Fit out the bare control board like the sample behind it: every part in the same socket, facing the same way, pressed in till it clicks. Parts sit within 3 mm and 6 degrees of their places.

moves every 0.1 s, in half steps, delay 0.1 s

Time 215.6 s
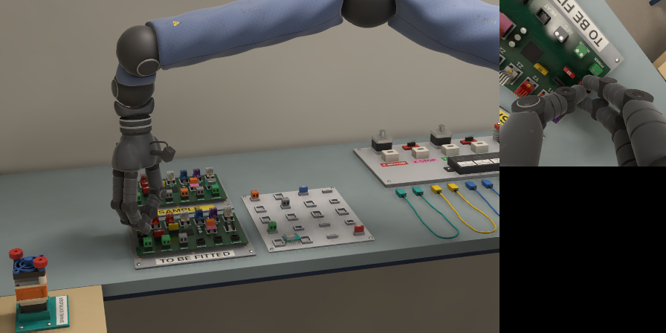C522 R446676611503598481443486419000t500493674i515508677m485501675e554573635

R501508497496500497500
R500506496
R498506496
R501510497
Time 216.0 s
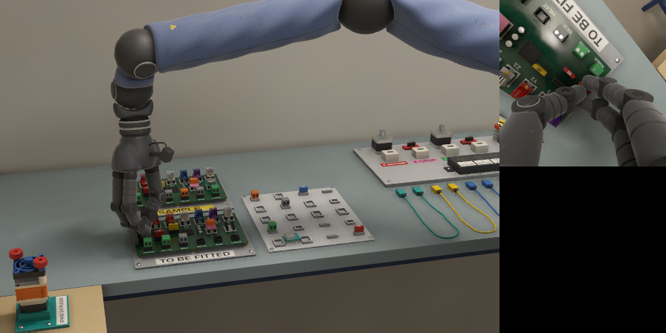C522 R445678612505597478443485419000t500493674i515508677m485501675e553574633

R504514498501500497500
R504512498
hold
hold
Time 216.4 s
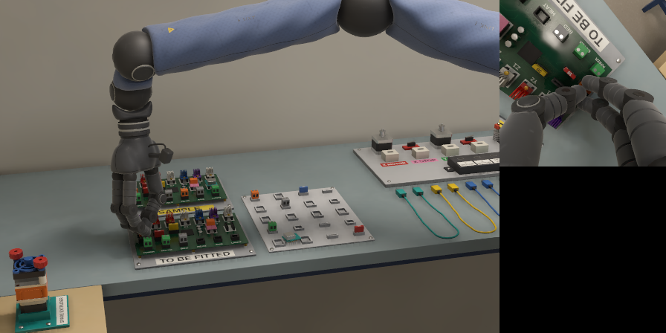C522 R446679612506597478442485420000t500494674i515508677m485501675e552575632

R501516497
R501522497502498499500
R503528496t500527483i500475488
R502532495503500496500
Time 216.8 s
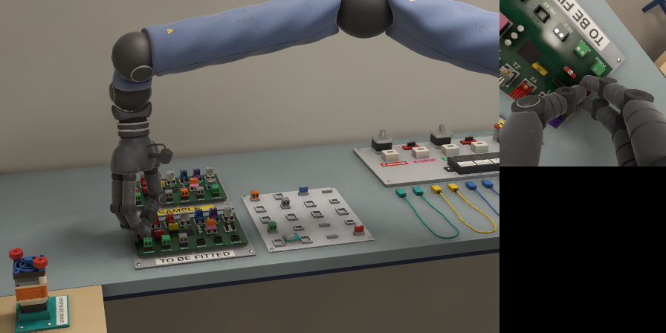C522 R445679612506597478443485419000t500494674i515508676m485501675e551576631

R503530496
R503526496
hold
hold
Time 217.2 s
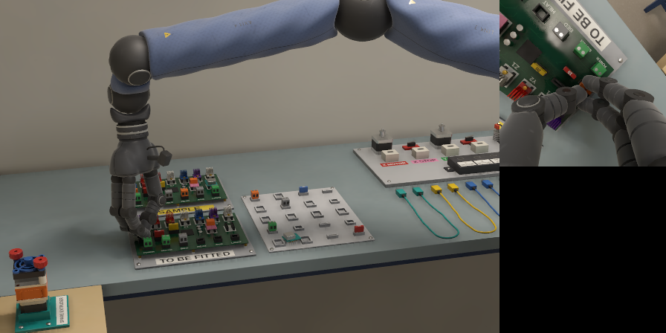C522 R445680612507597479443486419000t500495673i515508677m485502674e551577629

R503528496
R503532496
hold
hold
R503524496
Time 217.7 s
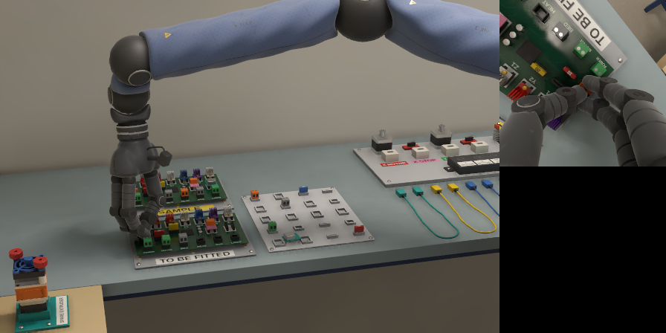C522 R445680612507598479443486419000t500495673i515508677m485502674e550577629

R503514496
R503506496
R503498496
R503498496500500500500
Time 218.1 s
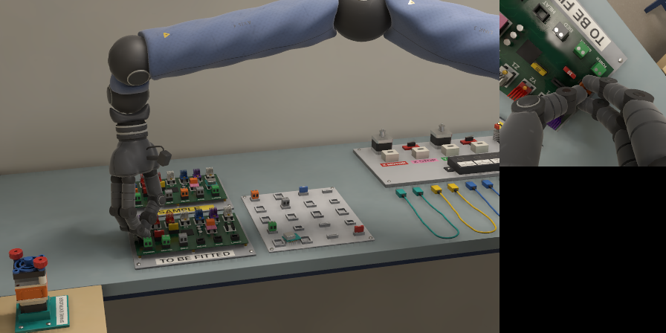C522 R445680612507597479443487419000t500495673i515508677m485502674e551577629

hold
hold
Rt500514493i500487494m500491496
R504500498t500499500i500499500m500499500
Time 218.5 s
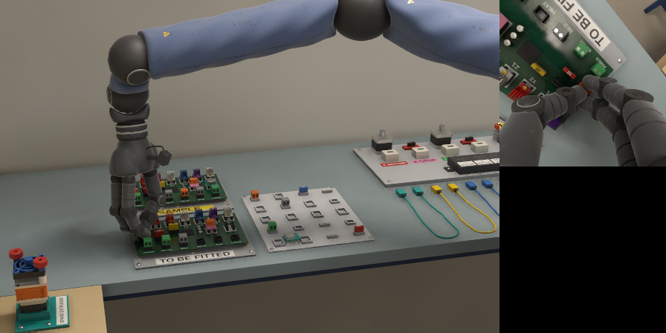C522 R445680612507597479443487419000t500494674i515508678m485502675e551576629

Rt500499500i500501500m500501500
Rt500498500i500502500m500502500
R502500499t500497500i500504500m500504500
R501500502t500494501i500505500m500507501
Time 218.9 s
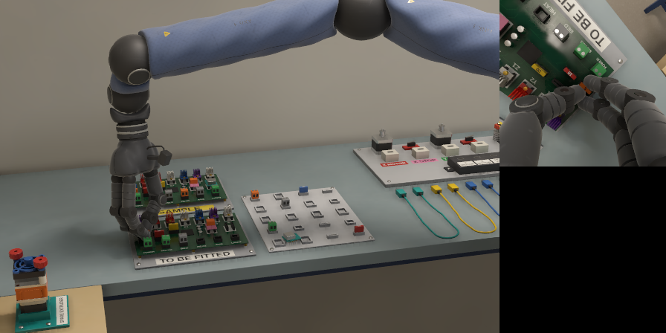C522 R446680612507597479443487419000t500492674i515511678m485504675e551576630

Rt500491502i500506500m500509502
Rt500489503i500506500m500509502
Rt500487504i500506501m500506502
Rt500486504i500506501
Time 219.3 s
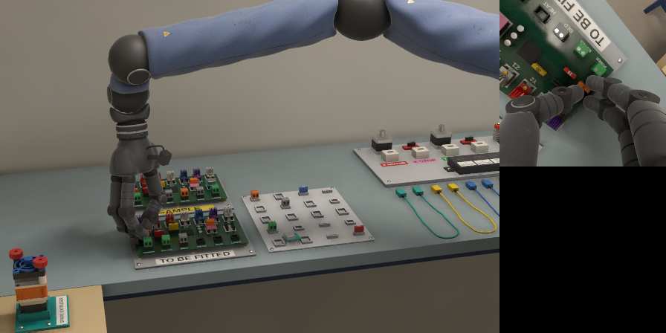C522 R445680612507597479443486419002t500489673i515514677m485514677e551576630

Rt500485505m500502501
Rt500491505i500502502m500500501
R504500500502498504500t500499502i500499500m500496499
R506496499503496510500t500508497i500491497m500489496
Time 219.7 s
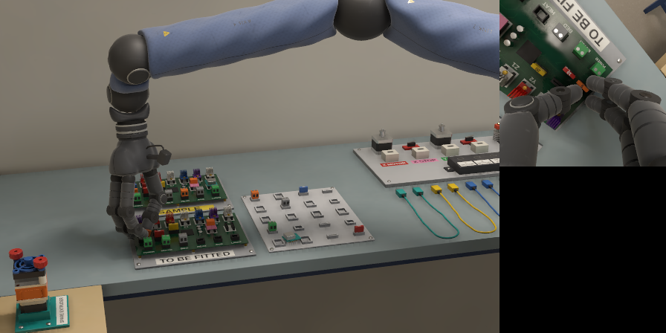C522 R445679612506598479443486419003t500488674i515514677m485514678e552576631

R508494498503494519500t500518491i500483493m500482492
R508488498503492528500t500494503i500503502m500503502
R510484497503490532500t500495503i500502501m500504502
R510486497502490535500t500499501i500499500m500502501
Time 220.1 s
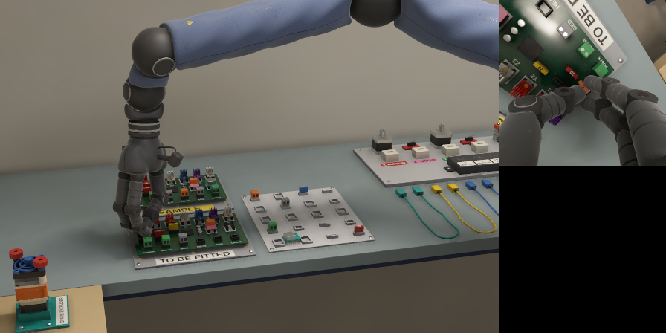C522 R446678612491598481451479415000t500489675i515512677m485509677e562572649

R509490496501490533500t500504499i500496499e560498586
R507492496502490530500t500496501i500502501m500504501
R506494495503492523500m500505502
Rt500494502
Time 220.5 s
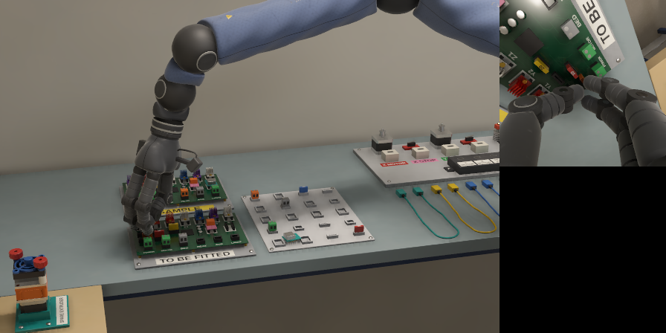C522 R447677612472594482462472412002t500487675i515512677m485512677e573571664

hold
R499498498498500501500
hold
hold
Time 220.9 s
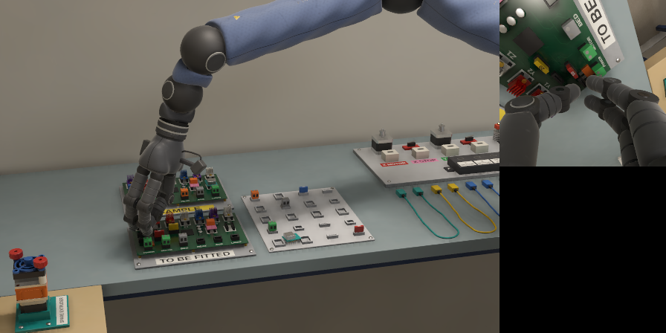C522 R447677612470594481463471412006t500485676i515514678m485513678e574572665

hold
R501484497t500495500i500505500m500506500
R501472497500502500500
R502472495500514496500
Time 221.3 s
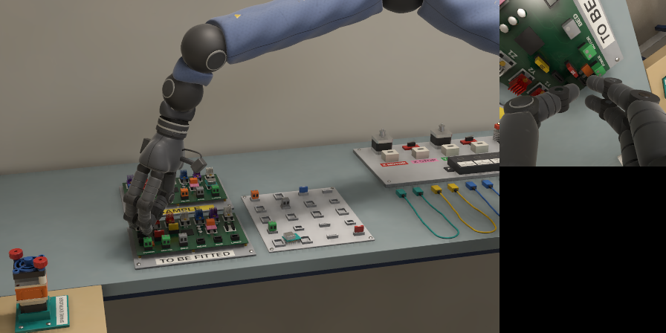C522 R447674612470594481462470412013t500482676i515517678m485517678e574570665

R502482490500528491500t500498500
R500490487500542487500
R501494484498552483500e467506460
R501496484495562480500e466510459
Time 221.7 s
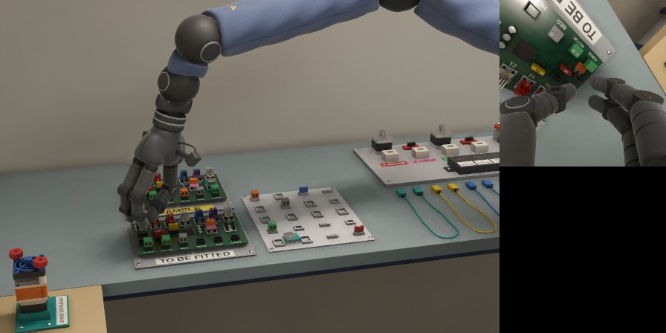C522 R448672610474596488437474427017t500480676i515518678m485519678e570570660

R501496484492566479500e464520460
R502498486491562482500e468526467
R502500486490554485500e477524476
R502502490493542490500e482520482
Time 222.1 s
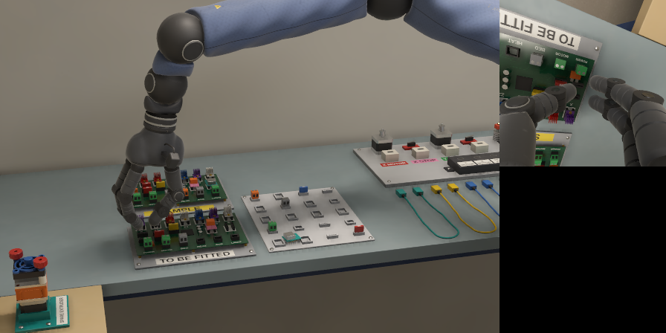C522 R448672608482598490409480464017t500480676i515518678m485519678e565573654

R503502492495530494500e485518487
R503504492496516497500
R502506495
hold
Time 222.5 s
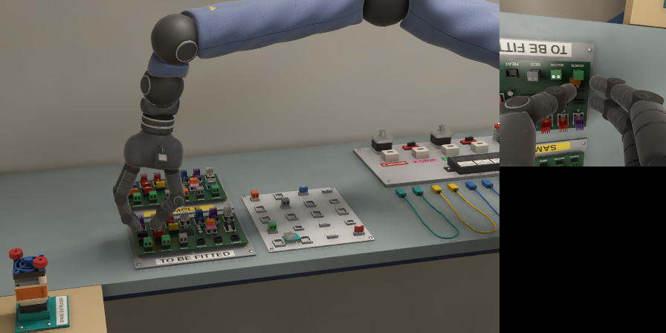C522 R448673607484598490404482478017t500480676i515518678m485519678e564575654

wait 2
R501498497
R501502497
R501508497501500497500
R502510499
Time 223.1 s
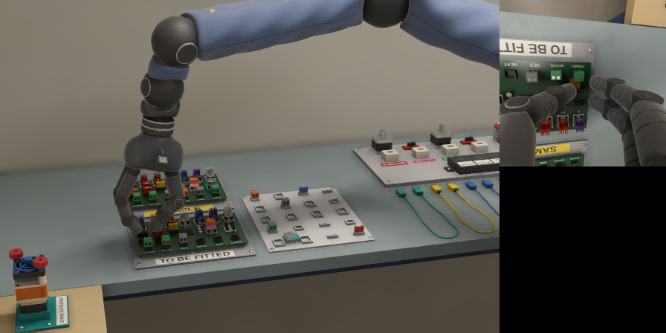C522 R448674607484598490404482477017t500480676i515518678m485519678e563576653

R501510497
R500508500
R501508497
R501508497
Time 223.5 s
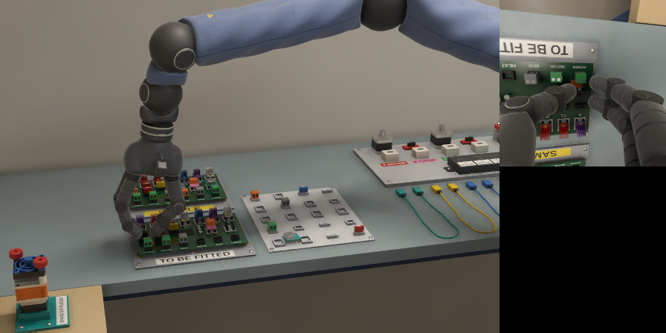C522 R448677607485598490404483477017t500480676i515518678m485519678e563578653

R501508497
R502508499
R502506499
R501504497
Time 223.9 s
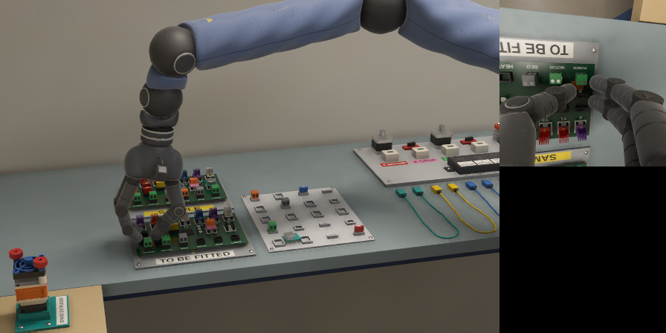C522 R448679607485598490404483477017t500480676i515518678m485519678e563579653

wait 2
Rt500499501
hold
R496496497
R492496497
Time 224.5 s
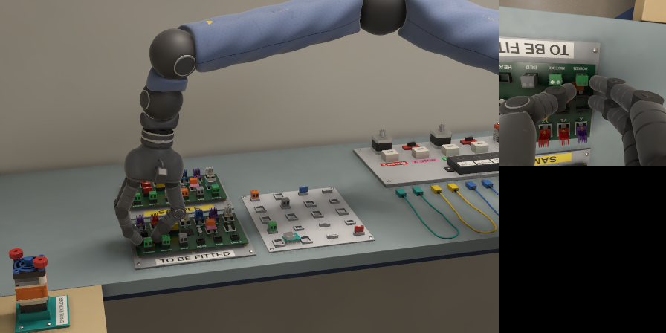C522 R448679607485598490404483477017t500479677i515518678m485519678e563579653

R489498496
R488498495t500501500
R490498494
R491498495t500501499
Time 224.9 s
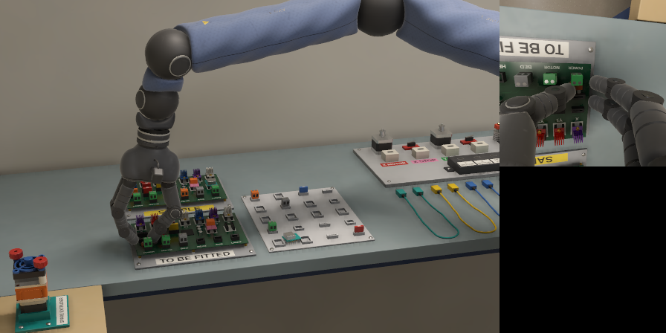C522 R446679606485598490404483477018t500478677i515518678m485519678e561580651

R490498494t500502499
R488498495t500502499
R488498495
R490498494
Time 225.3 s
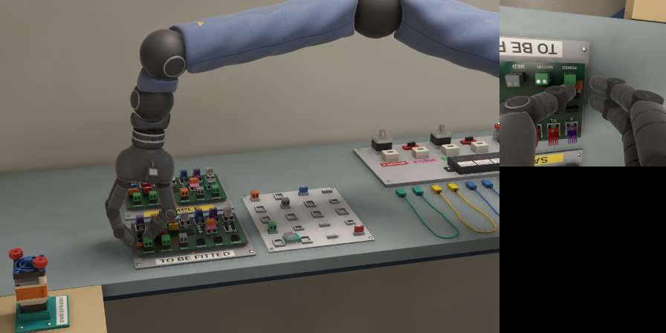C522 R443679606485598490404483477017t500479677i515518678m485519678e559580648

hold
R498498496
hold
hold
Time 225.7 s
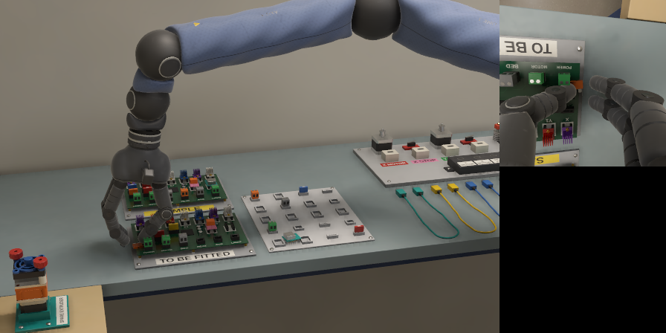C522 R442679605485598490404483477017t500479677i515518678m485519678e559580647

hold
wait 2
R498496496
R496496496t500502499
R494498496
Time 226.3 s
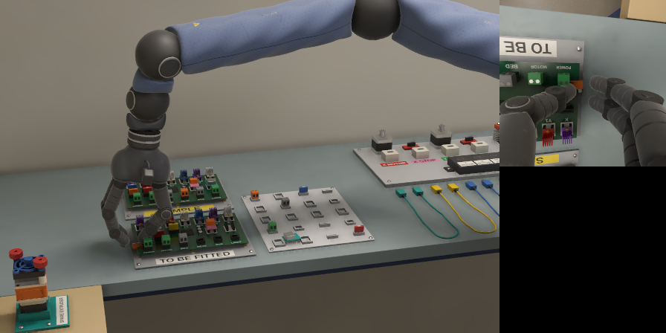C522 R442679605485598490404483477017t500479677i515518678m485519678e558580647

R494498496
R494498496t500501500
R494498496
R494498496t500499500
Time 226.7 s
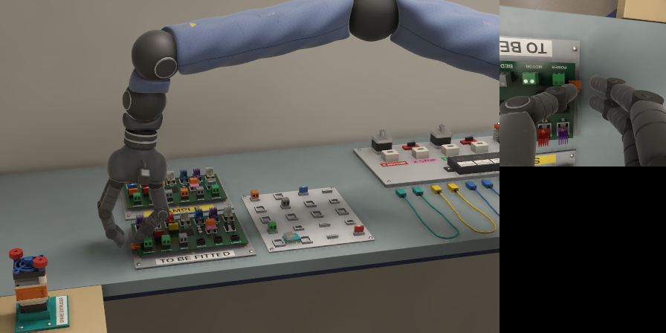C522 R440679605485598490404483477016t500481676i515518678m485519678e557581645

R494496496
R494498496
R496496496t500499501
R498492496
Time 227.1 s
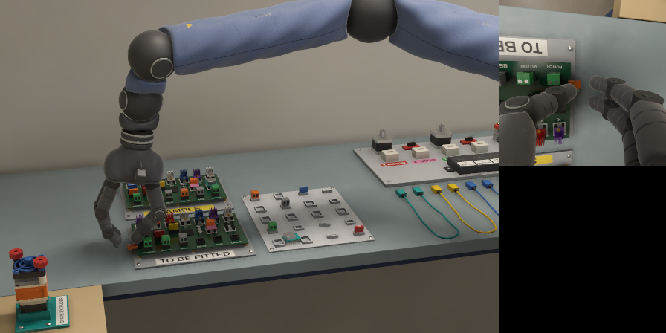C522 R439679605485598490404483477016t500480676i515518678m485519678e556581643

R501488497
R504484498
R505480497e500490496
R505482497
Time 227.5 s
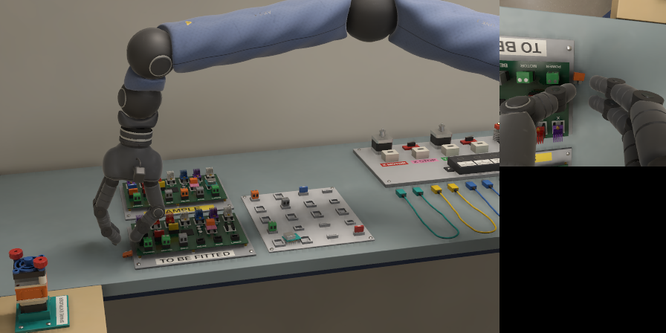C522 R439677605485598490404483477017t500479677i515518678m485519678e557579643

R505488497
hold
hold
hold
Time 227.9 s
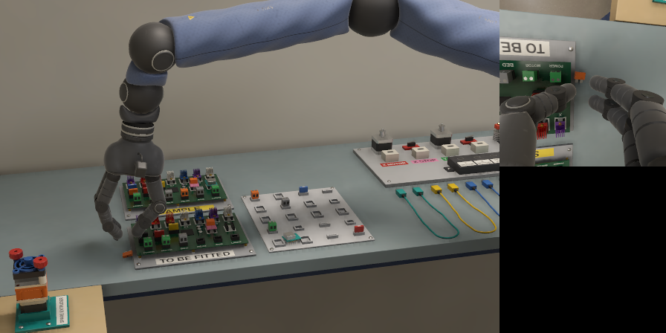C522 R439675605485598490404483477017t500479677i515518678m485519678e557578644

R489498487505504502500
R480500477508508503500
R480504472511510504500
R483508479510508502500
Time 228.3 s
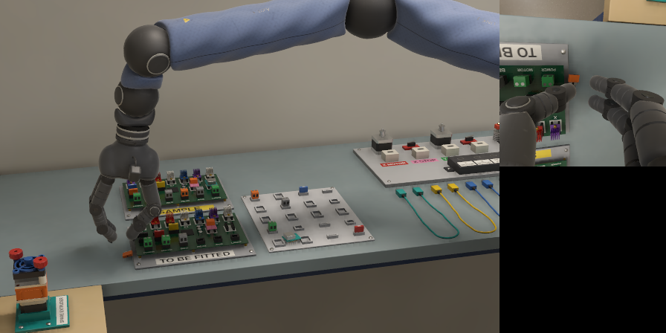C522 R436676602483598495403483481017t500479677i515518678m485519678e554578638

R491514487505506502500
R496518493
R502518499
R502512499
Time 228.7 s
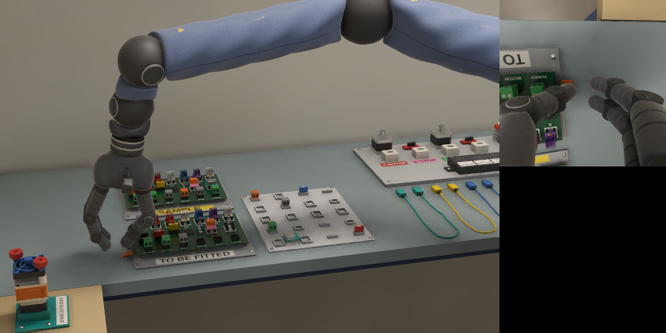C522 R435680600482598498403482483017t500479677i515518678m485519678e553580636

hold
R501500497
hold
hold
hold
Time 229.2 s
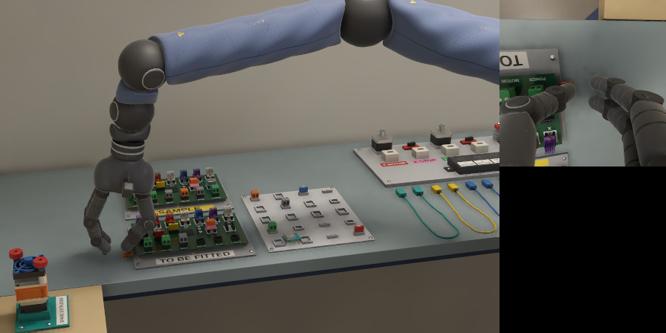C522 R435681600482598498403482483017t500479677i515518678m485519678e553581636

R501500497
R501502497
R501504497
R501504497
R501496497
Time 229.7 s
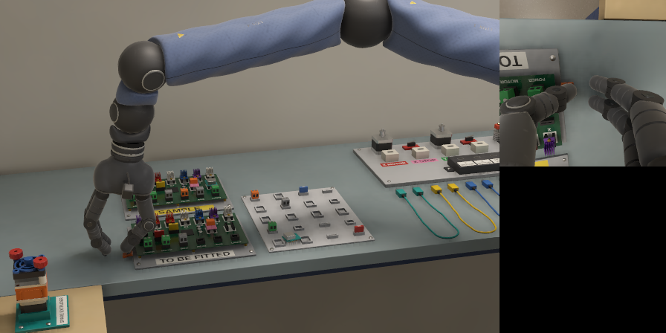C522 R435682600482598498403482483016t500481676i515518678m485519678e553581636

hold
hold
hold
hold
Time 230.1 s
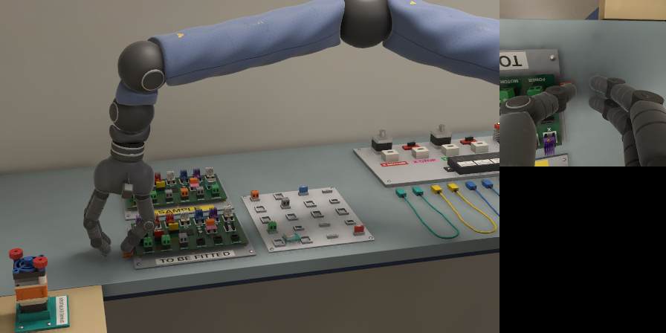C522 R435681600482598498403482483017t500480677i515518678m485519678e553581636

hold
R500500496
R496502493
R494502492500504500500
R491500491500506500500
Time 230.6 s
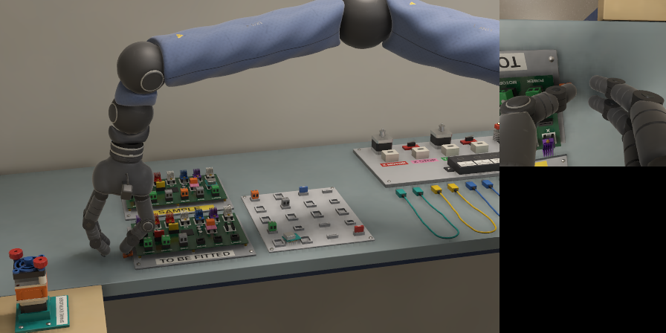C522 R434682600482598498403482484016t500480677i515518678m485519678e552582635

R491500491500508500500
R492498493500510500500
R493498495500512500500
R493498495501514502500
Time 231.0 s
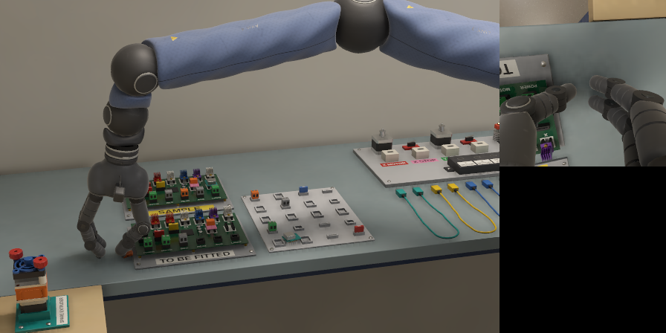C522 R432682599483598499402483491017t500480677i515518678m485519678e550583632

R494498492501516502500
R494498492500518500500
R492498493500520500500e486500467
R491498495502522499500e489492463
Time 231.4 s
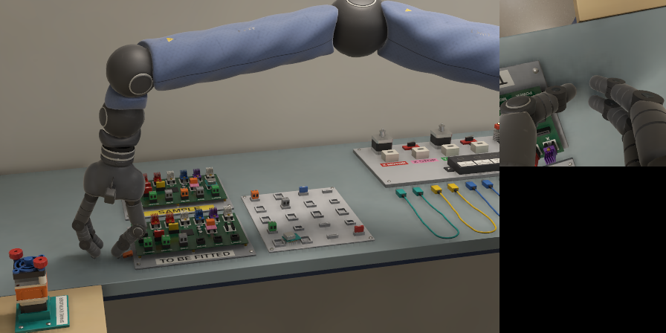C522 R430682598482598501402482504017t500480677i515518678m485519678e549583628

R493496495503524501500e489498468
R493496495501526502500e485510470
R494498496500528500500e488516470
R494498496500528500500
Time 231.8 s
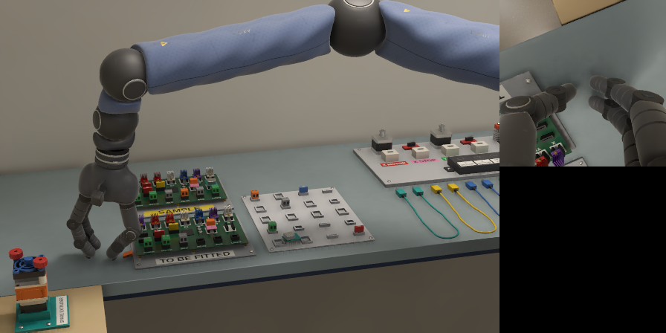C522 R428682597483598505404482522017t500480677i515518678m485519678e547583623

R497498495500518500500
R500496496
R502492499501502502500
R502488499e497490490
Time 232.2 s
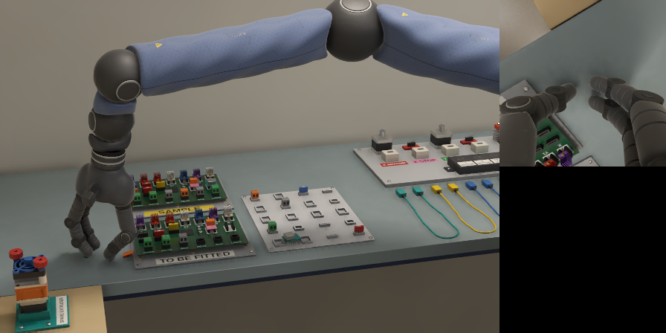C522 R428682597483598506406482530017t500480677i515518678m485519678e546584622

R502482499e497482484
R504474496e501476488
R521466492
R533462490
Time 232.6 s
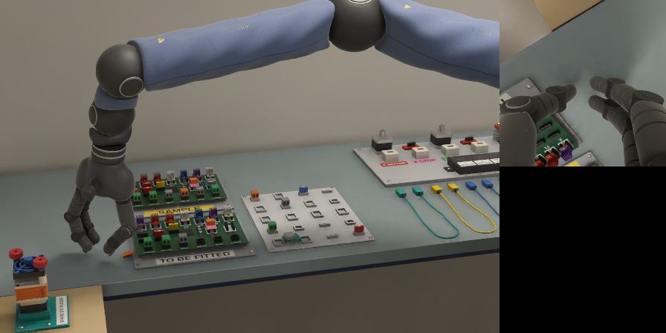C522 R429677596483598507407481530017t500480677i515518678m485519678e548577622

R527474491
R513490496499500498500
hold
hold
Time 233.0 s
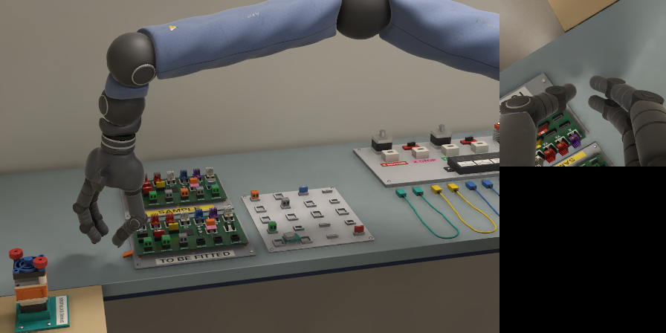C522 R432674596483598506406482530017t500480677i515518678m485519678e550575625

hold
hold
R507502514500504500500
R511508528497508499500
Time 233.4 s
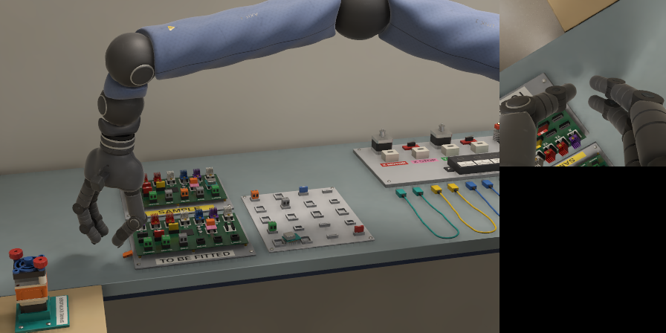C522 R433674596483598506406482530017t500480677i515518678m485519678e550575625

R514516533497510499500
R513518527497508499500
R507520514
R504518503
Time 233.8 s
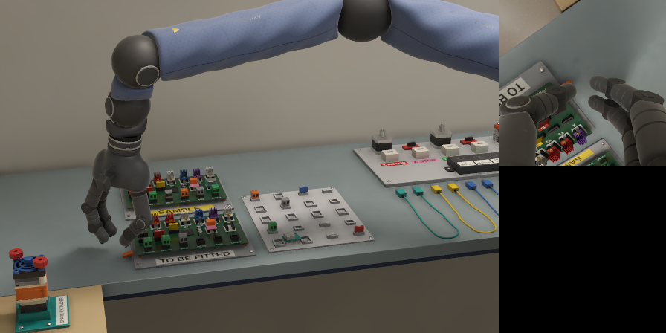C522 R435679603484599505408483537017t500480677i515518678m485519678e551578632

R500514496
R501508497
hold
hold
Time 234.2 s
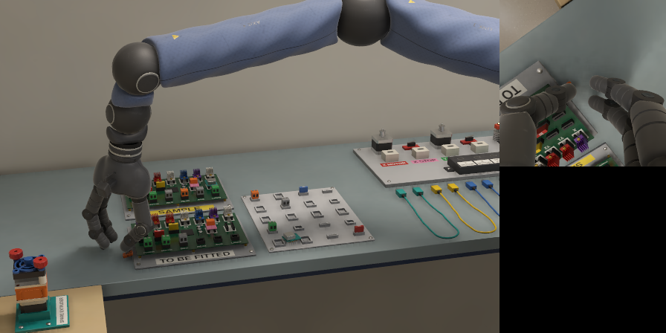C522 R435681603484599505408483536017t500480677i515518678m485519678e551579632

hold
R504502498
R504506498502500499500
R502506499
R502508499
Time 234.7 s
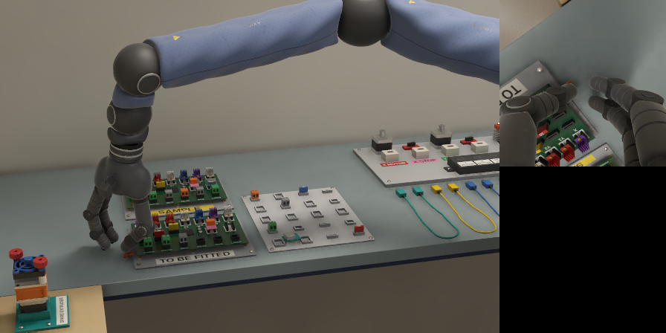C522 R435681603484599506408483536015t500481676i515518678m485519678e551580631

R502510499
R501510497t500496501
R501510497t500494502
Rt500493502
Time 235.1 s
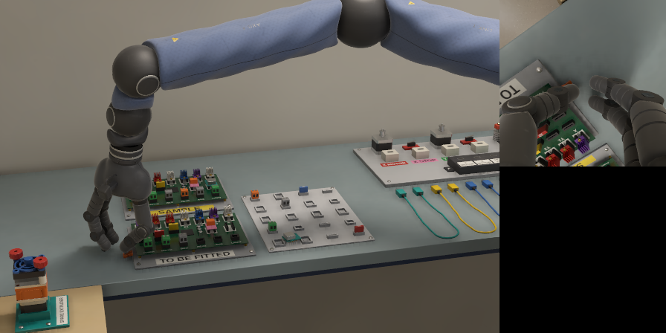C522 R435682603485599506408483536013t500484675i515518678m485519678e551580631

Rt500492503
hold
hold
Rt500492502
